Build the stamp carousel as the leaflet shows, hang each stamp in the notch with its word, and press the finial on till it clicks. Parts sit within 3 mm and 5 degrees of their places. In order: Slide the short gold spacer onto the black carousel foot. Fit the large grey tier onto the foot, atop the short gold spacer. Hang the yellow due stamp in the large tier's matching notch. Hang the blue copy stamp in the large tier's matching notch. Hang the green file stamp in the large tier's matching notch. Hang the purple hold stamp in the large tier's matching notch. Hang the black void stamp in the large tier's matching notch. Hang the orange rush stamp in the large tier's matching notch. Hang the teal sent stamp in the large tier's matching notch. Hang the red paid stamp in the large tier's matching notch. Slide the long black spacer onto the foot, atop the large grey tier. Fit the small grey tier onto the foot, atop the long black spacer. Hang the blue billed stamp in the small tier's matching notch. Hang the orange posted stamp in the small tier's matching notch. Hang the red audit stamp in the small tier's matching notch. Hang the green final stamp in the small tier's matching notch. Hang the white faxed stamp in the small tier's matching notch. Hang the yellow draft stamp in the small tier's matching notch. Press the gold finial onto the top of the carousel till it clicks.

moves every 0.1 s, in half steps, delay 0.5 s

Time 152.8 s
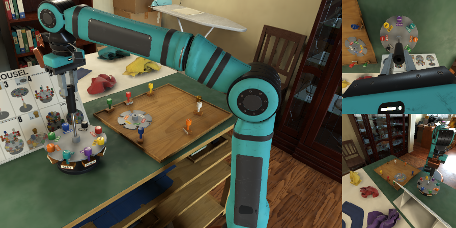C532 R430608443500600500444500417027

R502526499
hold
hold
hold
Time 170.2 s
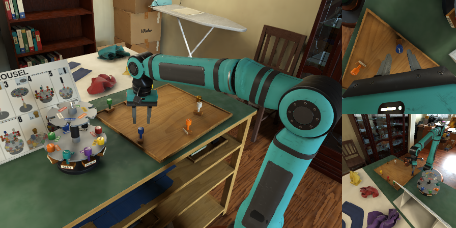C532 R484650475500600500401500488042

hold
R500506498
R500518498
R498536498
R498548500
R500548500
R502540498
R502524498
R502514498
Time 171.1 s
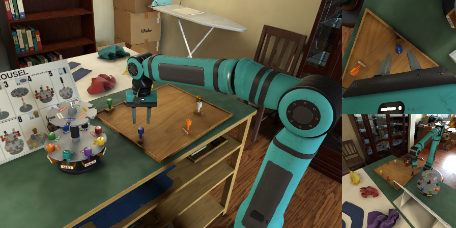C532 R484651474500600500401500488042

hold
hold
hold
R500498498500500500460
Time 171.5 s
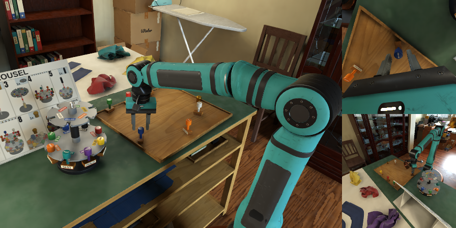C532 R483659475500600500401500488042

R500498498500500500460
R500498498500500500467
hold
hold
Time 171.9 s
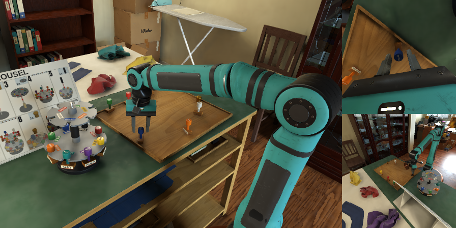C532 R484661474500600500401500488042

hold
R502482500
R502462498
R500424498500498500500
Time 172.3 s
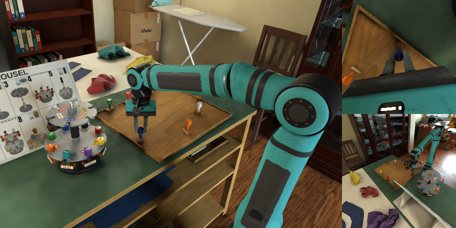C532 R483661474500600500401500488022

R497390490500494500500
R482364470500480500500
R465358441500462500500
R442378406500438500500
R425406380500418500500
R412436360498404499500
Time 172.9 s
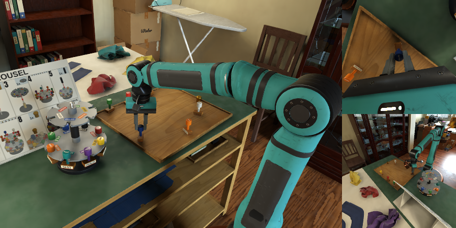C532 R483657474500600500401500488022

R406454352498398499500
R403464346497396501500
R401466348497394500500
R396466353497392500500
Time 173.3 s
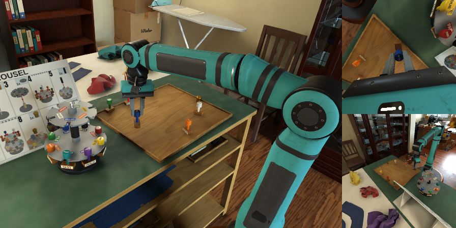C532 R479636468500600501404500472022

R389464365498392501500
R382466392498396501500
R381470422496404501500
R396476454496422501500
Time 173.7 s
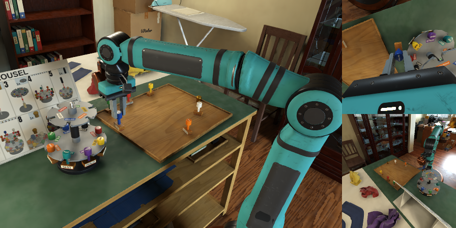C532 R465627446501600501431501427022

R421484478498444500500
R454490493498468500500
hold
hold
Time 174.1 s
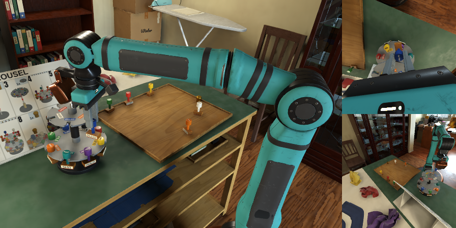C532 R448621424500600501482501402022

hold
hold
hold
hold
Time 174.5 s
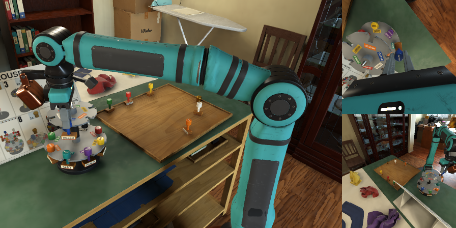C532 R434619419500600500518500402022

hold
R504498501
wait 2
R502500509
R502504519
R500508529
R501508537
R500506539
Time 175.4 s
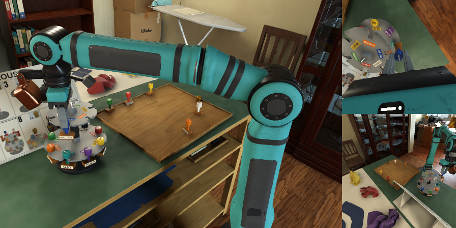C532 R433619419500600500520500402022

R500504539502502500500
R500506531
R500508520
R502508511
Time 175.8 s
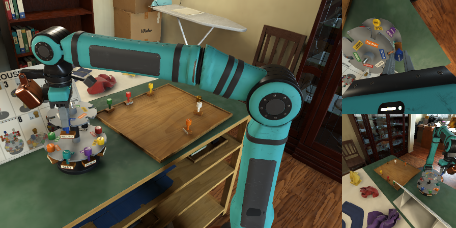C532 R432620422500600500520499402022

hold
hold
hold
R502496500500500502520
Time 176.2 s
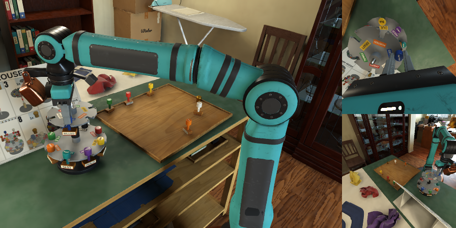C532 R432621427500600500519500402022

hold
hold
hold
hold
hold
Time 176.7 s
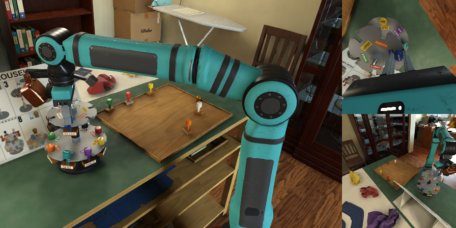C532 R432622428500600500519500402022

R504484499
R506468501
R517450509500504500500
R533446521500508500500
R564466539500518500500
R591494557500526500500
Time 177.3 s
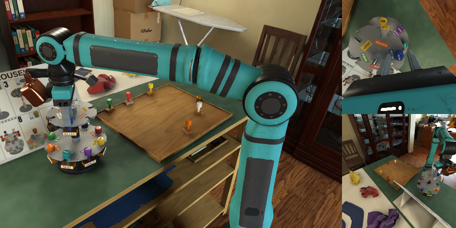C532 R432622428500600500519500402042

R616524573500534500500
R631540584500538500500
R638548588500540500500
R640552591500540500500
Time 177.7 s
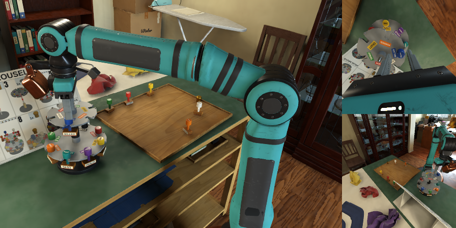C532 R434615430500600500517500401042

R643554591502540498500
R643554591502540498500
R643554590502542498500
R643554592502542500500
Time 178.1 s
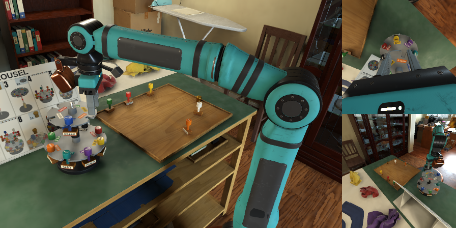C532 R451619441499600500499500400042

R642552591502542499500
R642554593502542499500
R641552591502542499500
R643554591502542499500
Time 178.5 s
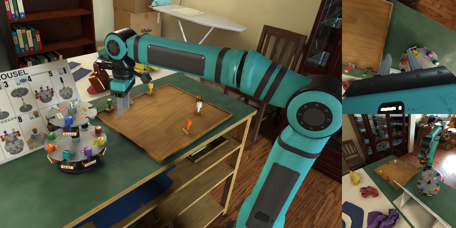C532 R473627456500600499478499403042

R643554592502540499500
R641554590501540497500
R634550586502538496500
R619546577502536496500
